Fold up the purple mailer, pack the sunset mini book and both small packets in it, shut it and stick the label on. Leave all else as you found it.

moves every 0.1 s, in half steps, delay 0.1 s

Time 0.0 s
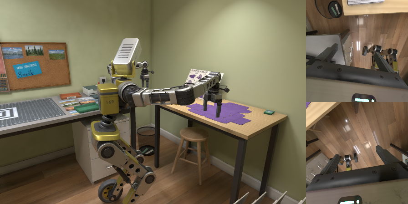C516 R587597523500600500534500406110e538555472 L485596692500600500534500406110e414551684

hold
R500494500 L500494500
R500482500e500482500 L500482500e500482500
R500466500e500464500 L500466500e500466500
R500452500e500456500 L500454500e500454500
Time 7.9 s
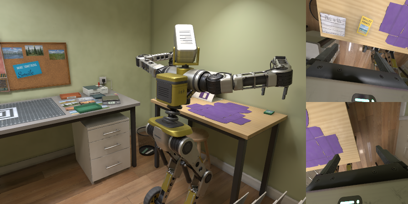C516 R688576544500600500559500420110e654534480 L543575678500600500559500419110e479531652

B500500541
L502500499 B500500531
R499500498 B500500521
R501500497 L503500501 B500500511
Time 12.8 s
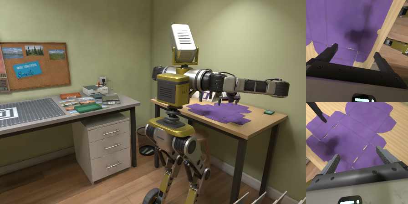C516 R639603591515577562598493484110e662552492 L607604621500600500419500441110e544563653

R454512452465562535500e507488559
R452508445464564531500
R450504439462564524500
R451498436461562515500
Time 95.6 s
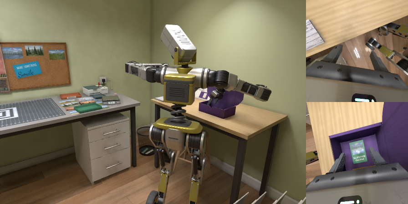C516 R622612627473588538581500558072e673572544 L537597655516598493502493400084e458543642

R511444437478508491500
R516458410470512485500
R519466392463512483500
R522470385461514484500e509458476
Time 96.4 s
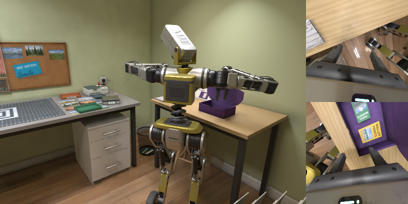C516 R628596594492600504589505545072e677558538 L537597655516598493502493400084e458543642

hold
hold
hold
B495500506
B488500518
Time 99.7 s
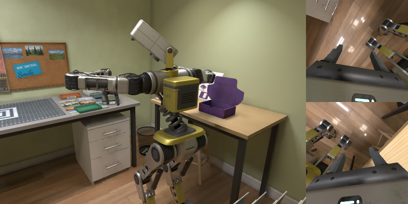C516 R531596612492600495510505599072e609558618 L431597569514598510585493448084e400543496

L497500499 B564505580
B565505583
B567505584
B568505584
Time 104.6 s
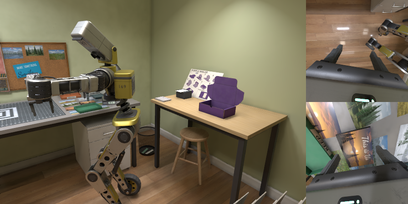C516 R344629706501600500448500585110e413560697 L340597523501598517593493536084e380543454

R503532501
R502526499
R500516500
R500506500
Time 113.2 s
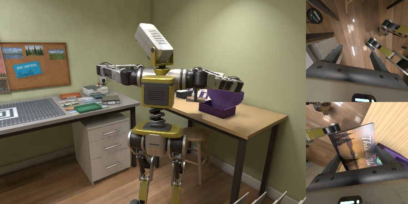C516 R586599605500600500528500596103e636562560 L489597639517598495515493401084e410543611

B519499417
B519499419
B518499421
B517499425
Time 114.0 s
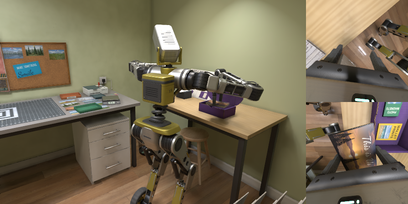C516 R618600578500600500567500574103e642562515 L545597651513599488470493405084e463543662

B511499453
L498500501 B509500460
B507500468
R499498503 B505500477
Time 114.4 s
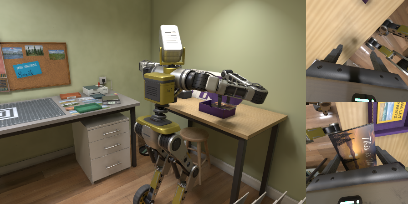C516 R624600568500600500576500565103e640562501 L562597650511599487458493410084e484543672

B504500485
R499500503 L498500501 B502500493
hold
hold
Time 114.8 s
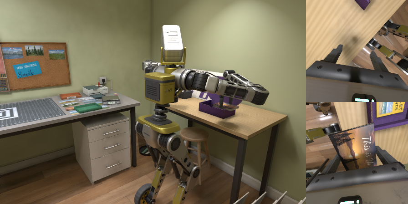C516 R626600565500600500579500562103e639562497 L567597649511598486454493411084e491543675

hold
hold
R503504539e509488539
R508508580500502500500e514492578
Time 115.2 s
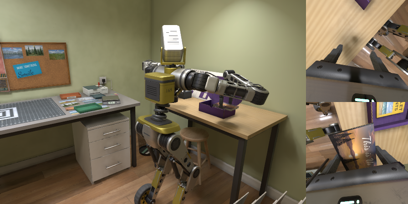C516 R626600566500600500579500562103e639562497 L566597649511598487455493411084e491543675

R510508598e510500594
R507508597
R509508596502502499500
R509510596
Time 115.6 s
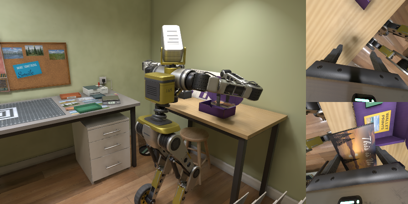C516 R628602586500600499579501561103e641561515 L566597649511599487455493411084e491543675

R509510596502502499500
R507510597
R510508598
R509506590501502497500
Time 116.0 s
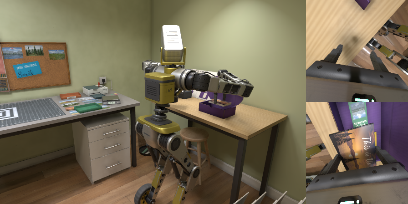C516 R630604607499600499580501560103e638562534 L566597649511599487455493411084e491543675

R504504556
R501502521
hold
hold
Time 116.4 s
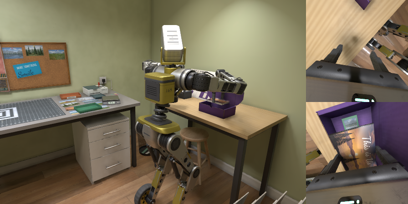C516 R631605617501600500581500559103e634561546 L566597649511599487454493411084e491543675

hold
R502520499
R504542499
R501558497
R500558500
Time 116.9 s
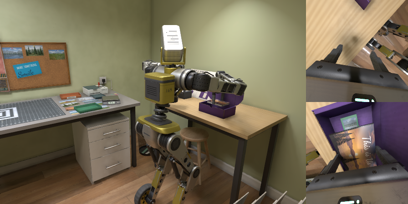C516 R631609617500600500581500559103e634563545 L566597649511598486455493411084e491543675

R500552500
R500544500
R499534498
R500524500e498506501
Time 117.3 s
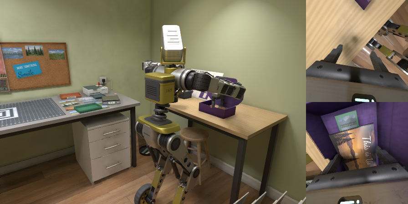C516 R631621617500600500581500559103e632568545 L566597649511598486455493411084e491543675

R500512500e500498500
hold
R500500500
hold
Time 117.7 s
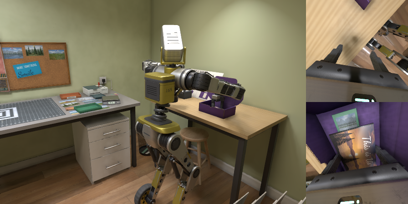C516 R631624617500600500581500559103e632569545 L566597649511598486455493411084e491543675

hold
R500502500500500500510 L545482508498514494486
R500496500 L588464517496528487500
R500466500 L609456518495534485500
R500432500 L607456517494534483500
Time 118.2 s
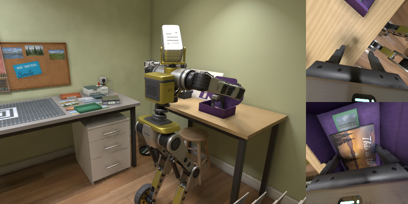C516 R631624617500600500581500559110e632569545 L575593651514598484446494416070e497542675

R501416497501500502500 L605454517494534483500
R508418491 L604458522495532485500e585486484
R525426475506500504500 L602466527496528487500
R542436454511500509500 L595472531496522489500
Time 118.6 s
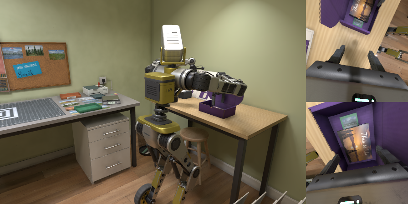C516 R632608616500600500581500559110e634562544 L598584655519595475426497433070e516540673

R555444437515500512500 L586486536498512494500
R563446430517500513500 L575500536
R566448427517500513500e521484411 L560516514
R566450427517500513500e514486415 L547526490
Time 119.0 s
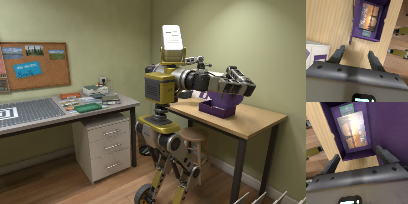C516 R642595604492599511581500559110e640559528 L617580662521593470419499441070e535540666

R565448430519500513500e508486423 L541532471
R566452433517500513500 L534534463
R568458452515500512500 L520522472
R566470478511500509500
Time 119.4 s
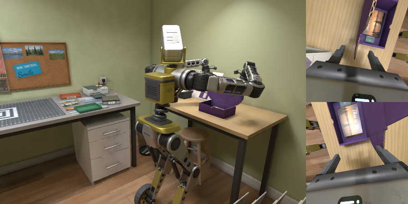C516 R656584589483596524581500559110e642556512 L626586657521593471419500441070e543542661

R563486512 L501500502
R555500538
R530514551
R503526552
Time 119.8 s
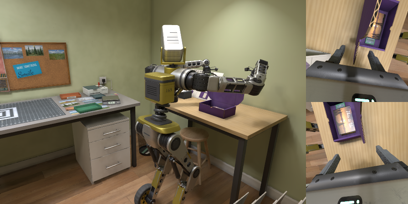C516 R670581589478593529580500559110e642553518 L627588655521593471420500441070e544543660

R481534549
R471534546
R480522528
R491508511 L500500500
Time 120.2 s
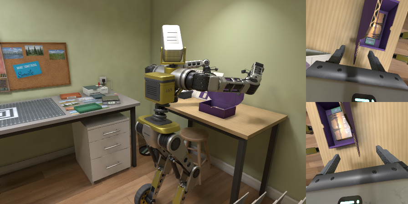C516 R668587599479593529581500559110e641555526 L627588655521593471420500441070e544543660

R500500500
hold
hold
hold
R500500500501500502460 L500500500500500500460
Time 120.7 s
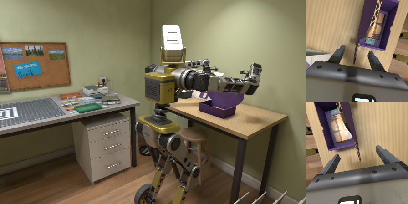C516 R667588601479594529581500559110e641556526 L627588655521593471420500441070e544543660

R500500500501500502460 L500500500500500500460
R500500500500500500460 L500500500500500500460
R500500500500500500460 L500500500500500500470
R500500500500500500460
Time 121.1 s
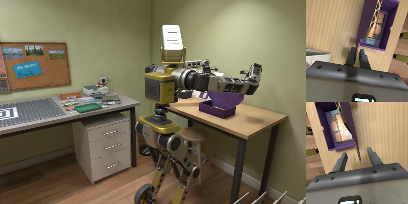C516 R667588601479593529581500559046e641556526 L627588655521593471420500441003e544543660

R500500500500500500469
hold
hold
R497500503500508500500 L498500501500492500500
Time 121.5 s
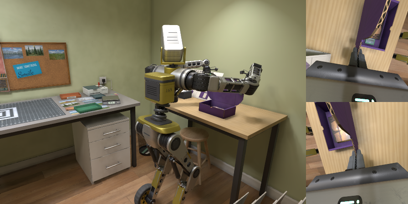C516 R667588601479593529581500559002e641556526 L627588655521593471420500441002e544543660

R493500504500520500500 L492500503500478500500
R489500506500530500500 L487500500499466498500
R488500502500534500500e503504472 L488500496500462500500e463490521
R489500498500536500500 L493500492500464500500e475490515
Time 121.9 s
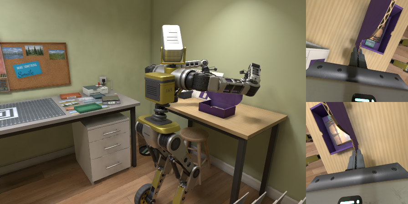C516 R665588601484593532589500545002e641557524 L625588656526593476431500427002e540543663

R491500497500536500500 L497500491500464500500e482490510
R491500499498536501500 L497500491500464500500e480490509
R491500499498538501500 L497500491498464501500e487492506
R491500499498538501500 L496500489498464501500e487488504
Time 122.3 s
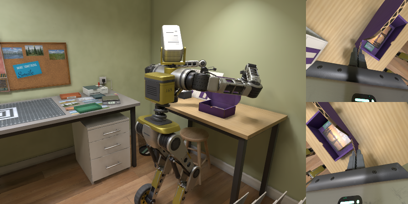C516 R663588601493593535598500521002e642558518 L624588654532593484453500412002e534541666

R491500499498536501500 L496500489500464500500e489488504
R491500499498536501500 L498500488500464500500e494490502
R489500499498536501500 L499500490500464500500e500490500
R490500501500536500500 L499500490500466500500e499486498
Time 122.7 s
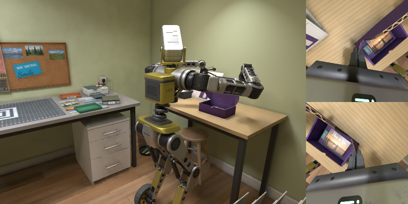C516 R661588601502593536600500494002e642558515 L623588652535593492478500402002e532538667

R490500501500536500500 L501500489500466500500
R492500503498536501500 L501500489500464500500
R492500503498536501500 L502500489500464500500
R491500503498536501500 L502500489500464500500
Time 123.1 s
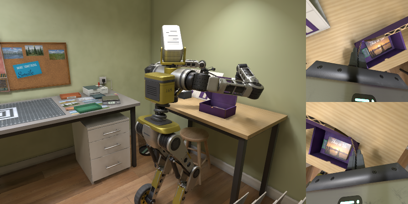C516 R659588601512593534595500468002e642559514 L623588650536593502504500400002e533536667

R491500503498536501500 L501500491500464500500
R491500505500536500500 L501500491500464500500
R491500503500536500500 L502500489500464500500
R491502503502536499500 L502500489501464497500
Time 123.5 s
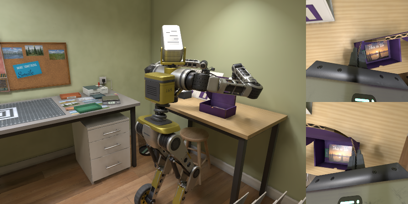C516 R657588602521593530583500444002e642559517 L623588648535593511530500405002e535534665

R488502502505534496500 L500502487503466495500e511486490
R485504501508532493500 L496504487505468490500e508484491
R485506499511532490500 L493506485508468487500
R484508495513528487500 L490508484509472482500
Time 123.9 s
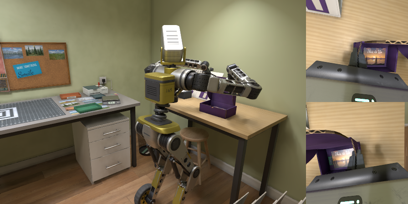C516 R655588602532591528566500425002e641560518 L623588645535591523553501415002e538531663

R480510492515524482500e499508485 L488512483512476479500
R480512490518518479500 L486514484513482475500
R481516487520510477500 L482518485516488473500
R481520487519506475500 L480522486518494473500
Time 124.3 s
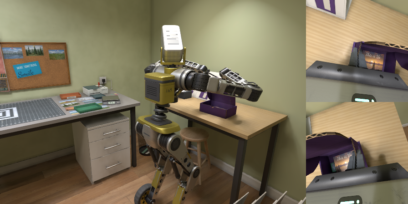C516 R650590601548581534554502416002e641563515 L620590642545581538565499424002e538530662

R482522485518504473500 L480524486518498473500
R482522485518502473500 L481526487518498473500e510522499
R485524486518500473500 L481528487518498473500e514522497
R485526488518500473500 L484530489519500475500
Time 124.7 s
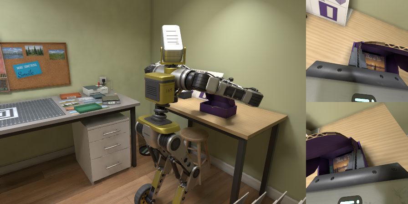C516 R646595598564562545554505416002e639569508 L616594639561562550566496425002e539533662

R488526489519502475500 L484532489519500475500
R489526491519502475500 L484534491519500475500
R491526492516502473500 L486534490518500473500
R491528492516502473500 L487536492516500473500e528550482
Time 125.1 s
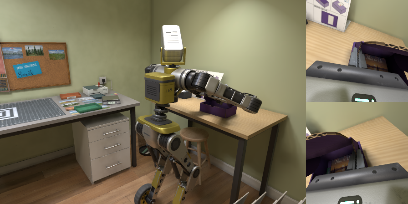C516 R643600595575539553555507417002e636576503 L613600636572539558564495424002e544541660

R493530492519502475500e491520497 L489536493519500475500e526556478
R494524496514500480500e489522498 L491530492514500480500e514554485
hold
R500500500 L497510499
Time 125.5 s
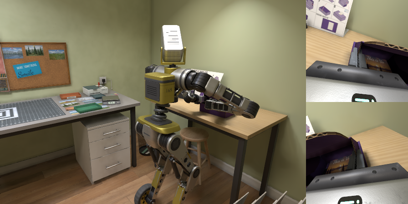C516 R641606594580518557556508418002e633583501 L611605635577518562563493423002e549552656

L497508499
hold
hold
R500500500499502503540
R500500500499502503540
